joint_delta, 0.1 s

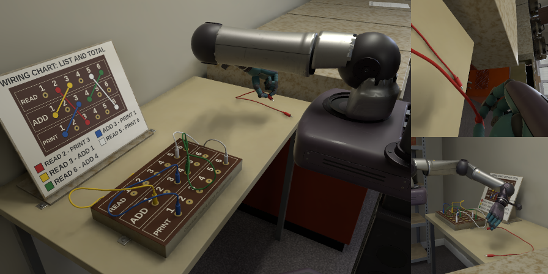R joints -6 91 -73 77 36 74 50, 378 -331 99, -50 26 -83, -45 -89 0, 1, tips 17 35 106, 18 58 108, 6 45 63, -10 43 56, -22 42 51. Torso joints 794. Base. Camera 4 734 612, 44 -73 -52, -85 -52 0

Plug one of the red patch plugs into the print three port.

R393450497632521388460499t501507496i501494496m500500500r500500500l500500500 B500500500
